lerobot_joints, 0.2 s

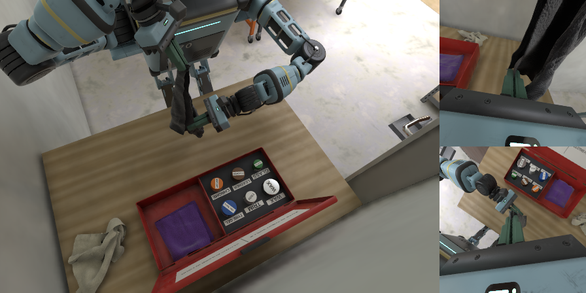R joints 147 45 -70 113 -65 95 32, 402 -146 1242, 31 30 -90, 71 -70 0, 2. L joints 101 21 -84 103 110 -28 -36, 428 -148 992, -12 -93 -34, -99 12 1, 2. Torso joints 405. Base. Camera 838 -279 1690, -38 24 -89, 44 90 5
{"right_j1.pos": 147.4, "right_j2.pos": 45.3, "right_j3.pos": -69.7, "right_j4.pos": 112.9, "right_j5.pos": -64.8, "right_j6.pos": 95.5, "right_j7.pos": 32.1, "right_grip.pos": 2, "left_j1.pos": 101.0, "left_j2.pos": 21.1, "left_j3.pos": -84.0, "left_j4.pos": 103.0, "left_j5.pos": 109.7, "left_j6.pos": -28.4, "left_j7.pos": -36.0, "left_grip.pos": 2, "t1.pos": 404.7, "forward.pos": 0.0, "left.pos": 0.0, "turn_left.pos": 0.0}

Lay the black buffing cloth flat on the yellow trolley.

{"right_j1.pos": 147.5, "right_j2.pos": 45.2, "right_j3.pos": -69.7, "right_j4.pos": 112.9, "right_j5.pos": -64.8, "right_j6.pos": 95.5, "right_j7.pos": 32.1, "right_grip.pos": 3, "left_j1.pos": 101.0, "left_j2.pos": 21.1, "left_j3.pos": -84.0, "left_j4.pos": 103.0, "left_j5.pos": 109.7, "left_j6.pos": -28.4, "left_j7.pos": -36.0, "left_grip.pos": 0, "t1.pos": 404.7, "forward.pos": 0.0, "left.pos": -0.1, "turn_left.pos": 0.0}
